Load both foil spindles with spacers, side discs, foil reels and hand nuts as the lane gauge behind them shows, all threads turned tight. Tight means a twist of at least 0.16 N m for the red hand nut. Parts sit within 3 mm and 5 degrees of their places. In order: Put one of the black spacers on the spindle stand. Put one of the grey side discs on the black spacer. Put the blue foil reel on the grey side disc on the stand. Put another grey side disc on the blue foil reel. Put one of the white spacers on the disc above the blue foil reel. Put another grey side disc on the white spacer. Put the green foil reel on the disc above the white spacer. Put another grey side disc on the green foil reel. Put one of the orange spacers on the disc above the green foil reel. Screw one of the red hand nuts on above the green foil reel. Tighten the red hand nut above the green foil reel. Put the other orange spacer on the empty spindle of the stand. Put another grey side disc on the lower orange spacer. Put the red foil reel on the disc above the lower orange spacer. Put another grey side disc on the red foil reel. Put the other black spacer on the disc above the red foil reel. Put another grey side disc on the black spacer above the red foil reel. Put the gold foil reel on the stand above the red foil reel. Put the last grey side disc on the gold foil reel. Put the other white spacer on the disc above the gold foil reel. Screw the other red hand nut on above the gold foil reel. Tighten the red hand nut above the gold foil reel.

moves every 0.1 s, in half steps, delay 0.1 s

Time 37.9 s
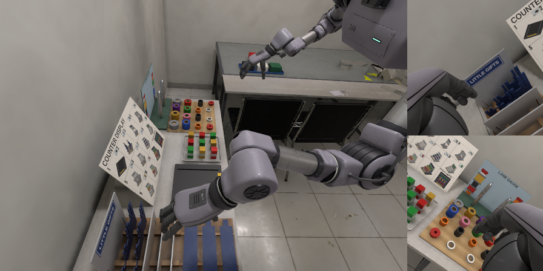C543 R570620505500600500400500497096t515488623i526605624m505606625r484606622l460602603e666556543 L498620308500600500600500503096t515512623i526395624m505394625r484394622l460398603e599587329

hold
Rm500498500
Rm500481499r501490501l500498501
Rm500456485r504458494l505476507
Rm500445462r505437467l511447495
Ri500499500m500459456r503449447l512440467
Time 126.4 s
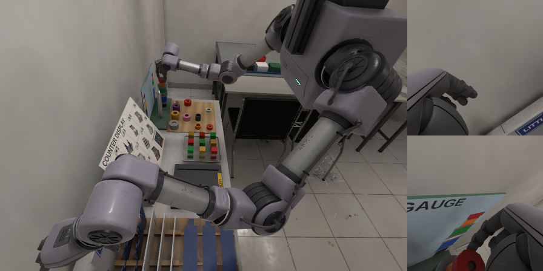C543 R442649536499600500442499581023t509519624i522569626m505545562r488543556l472540551e535611492 L443620290499600502600500503096t515512623i526395624m505394625r484394622l460398603e539605309

Rt501499500
R503498502t500497500i500502500
R513496510t502494500i501507500m500499503r500499503l500499502
R527496518496500502500t504495500i501508499m500498507r500498506l500499504
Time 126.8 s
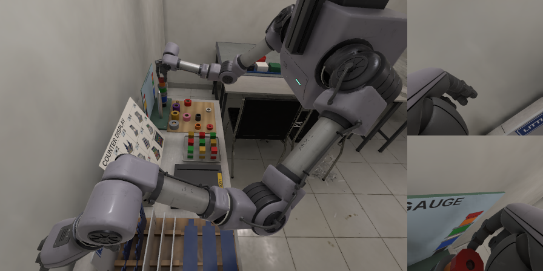C543 R442648536499600500442499582027t509517624i523572626m505545562r488543556l472540551e535611492 L443620290499600502600500503096t515512623i526395624m505394625r484394622l460398603e539605309

R550504513494498506500t504499501i500505500m500499508r500498507l500499504
R571518497493496508500t503501500i500501500m500499507r500499505l500499505
R579534467491496508500t502501500m500500505r500499504l500499504
R572546444491496508500l500499503
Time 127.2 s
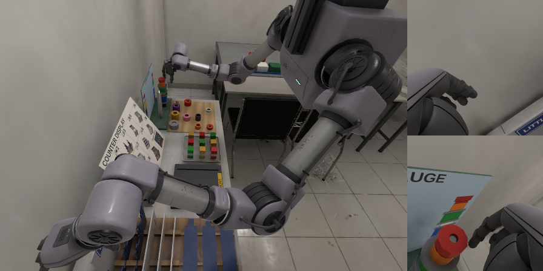C543 R454650537495600497441500581031t514514624i523578626m505543571r489540564l473538557e547615499 L443620290500600502600500503096t515512623i526395624m505394625r484394622l460398603e539605309

R564550433491496508500t501500500m500500502r500500502
R566552430491496508500l500500501
R567552433492498507500
R566552434493498508500
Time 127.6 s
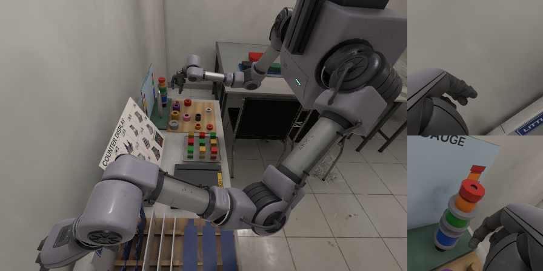C543 R468661523489599490439501579031t515514624i523578626m505543574r489540566l473538559e567622499 L444620290500600502600500503096t515512623i526395624m505394625r484394622l460398603e539605309

R564550433492496509500
R566550434491496508500
R567552433491496508500
R565552432491496508500
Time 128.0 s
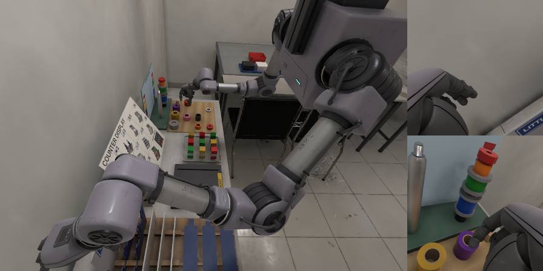C543 R481671509483597485437502578031t515514624i523578626m505543574r489540566l473538559e585626492 L444620290500600502600500503096t515512623i526395624m505394625r484394622l460398603e539605309

R565550432493496508500
R563550435493498508500
R562552437492498507500
R557552443492496507500
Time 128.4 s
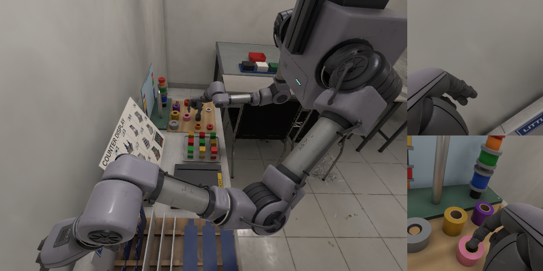C543 R495682494478595479436502577031t515514624i523578626m505543574r489540566l473538559e601627479 L444620290500600502600500503096t515512623i526395624m505394625r484394622l460398603e539605309

R539546460494498506500
R521536480
R503518495
R500508500
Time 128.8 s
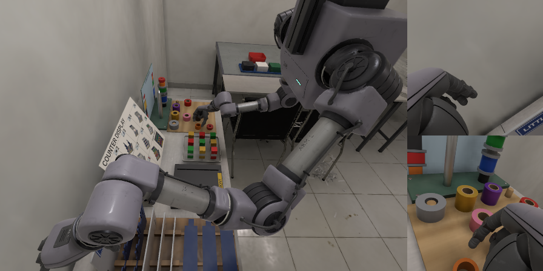C543 R502690487476594476435502576031t515514624i523578626m505543574r489540566l473538559e609626471 L444620290499600502600500503096t515512623i526395624m505394625r484394622l460398603e539605309

hold
hold
R499514502t500502500i500498500
R499528502t500505500i499495500
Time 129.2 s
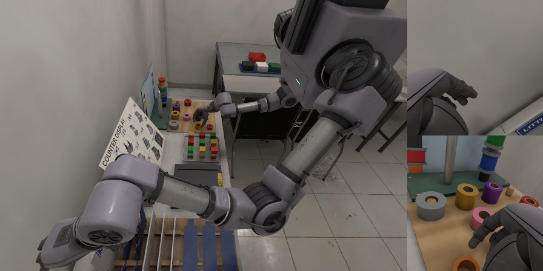C543 R502691487476594476435502576031t515514624i523578626m505543574r489540566l473538559e609626471 L443620290499600502600500503096t515512623i526395624m505394625r484394622l460398603e539605309

R499522502t500508500i499492500
R500508500t500510500i499490500
Rt500510500i499489500
Rt500510500i499495500
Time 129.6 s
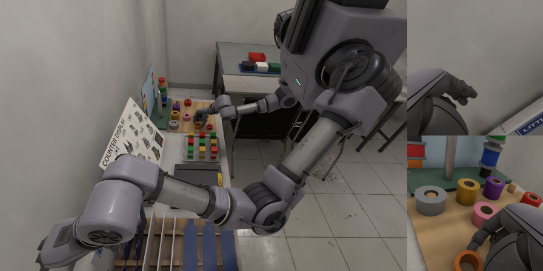C543 R501694487476594476435502576018t515523624i522569626m505543574r489540566l473538559e608627471 L443620290499600502600500503096t515512623i526395624m505394625r484394622l460398603e539605309

Rt501502499i500496498
Rt502506498i500491497m500500497r500500497l500500498
Rt502510497i499486495
R500498500i499488497m500500497r500500497l500500497
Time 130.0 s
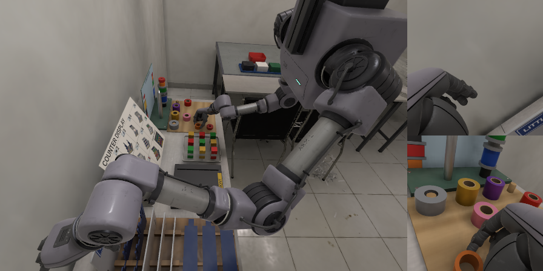C543 R502695487476594476435502576017t515523624i522568625m505543572r489540564l473538558e608627471 L443620290499600502600500503096t515512623i526395624m505394625r484394622l460398603e539605309

R497486501t501513497i499487497m500500497r500500497
R492470502t502513497i499488497m500500497l500500498
R474446508m500500497r500500497l500500498
R455428513m500500497r500500497l500500498
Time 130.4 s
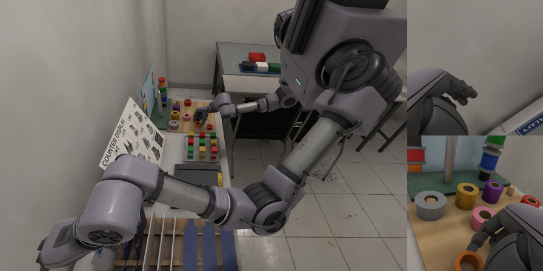C543 R501690488476594476435502576016t514524624i522567625m505543569r489540561l473538556e608627471 L444620290500600502600500503096t515512623i526395624m505394625r484394622l460398603e539605309

R439420518
R432422518m500500497r500501497l500501498
R428422521
R428424521
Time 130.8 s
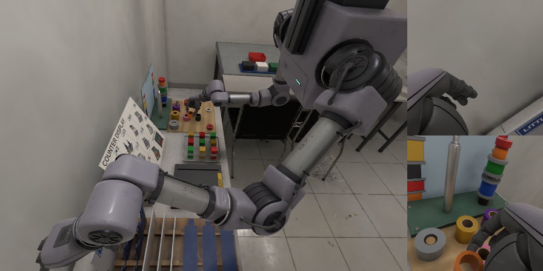C543 R488674491475594476435502576016t514524624i522567625m505543565r488541557l473538553e599628476 L443620290499600502600500503096t515512623i526395624m505394625r484394622l460398603e539605309

R425424521m500501498r500501499l500501498
R425424521
R425424521
R425426521
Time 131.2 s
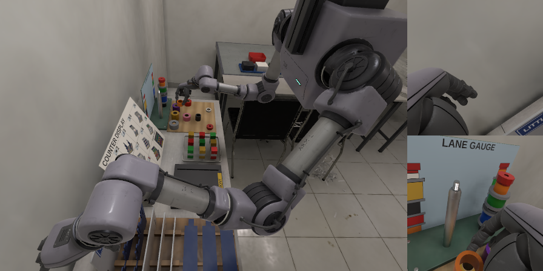C543 R472658496476594476435502576017t514524624i522567625m505544563r488542556l472539551e583629482 L443620290499600502600500503096t515512623i526395624m505394625r484394622l460398603e539605309

R425428521
R421434521
R414448524
R417468523
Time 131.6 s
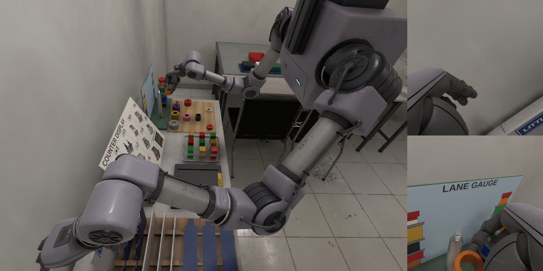C543 R456644500476594476435502576017t514524624i522567625m505544563r488542556l472539551e564626486 L443620290499600502600500503096t515512623i526395624m505394625r484394622l460398603e539605309

R433486519
R456500512
R481504505
R495502501t504512498m500501500r500501500l500501500
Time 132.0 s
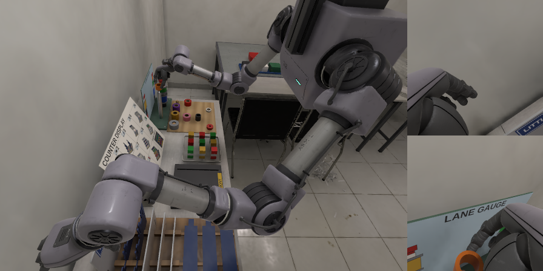C543 R443641504476594476435503576017t514524624i522567625m505544563r488542556l472539551e549622486 L443620290499600502600500503096t515512623i526395624m505394625r484394622l460398603e539605309

hold
hold
R500512500
R501528498
